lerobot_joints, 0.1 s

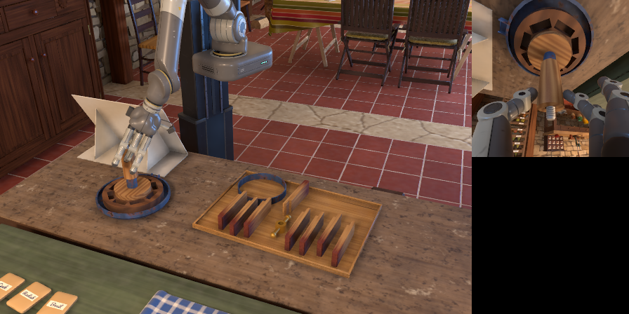R joints 71 39 2 116 115 -32 -131, 139 -552 194, -31 -38 -87, 73 -68 4, 47, tips 0 -36 176, 30 95 176, 0 34 178, -30 94 176. Torso joints 933. Base. Camera 1409 -1296 957, -62 61 -49, 71 71 -2
{"j1.pos": 71.2, "j2.pos": 39.0, "j3.pos": 2.0, "j4.pos": 116.1, "j5.pos": 114.9, "j6.pos": -32.2, "j7.pos": -130.8, "grip.pos": 31, "thumb_x.pos": 0.0, "thumb_y.pos": -36.2, "thumb_z.pos": 175.7, "index_x.pos": 30.3, "index_y.pos": 94.7, "index_z.pos": 176.2, "middle_x.pos": 0.0, "middle_y.pos": 34.0, "middle_z.pos": 178.1, "ring_x.pos": -30.3, "ring_y.pos": 94.5, "ring_z.pos": 176.5, "t1.pos": 932.7, "forward.pos": 0.0, "left.pos": 0.0, "turn_left.pos": 0.0}

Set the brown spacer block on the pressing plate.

{"j1.pos": 71.1, "j2.pos": 38.3, "j3.pos": 2.3, "j4.pos": 116.6, "j5.pos": 115.6, "j6.pos": -32.7, "j7.pos": -131.0, "grip.pos": 42, "thumb_x.pos": 0.0, "thumb_y.pos": -46.1, "thumb_z.pos": 175.7, "index_x.pos": 30.3, "index_y.pos": 111.7, "index_z.pos": 167.2, "middle_x.pos": 0.0, "middle_y.pos": 44.0, "middle_z.pos": 178.1, "ring_x.pos": -30.3, "ring_y.pos": 111.5, "ring_z.pos": 167.5, "t1.pos": 932.7, "forward.pos": 0.0, "left.pos": 0.0, "turn_left.pos": 0.0}
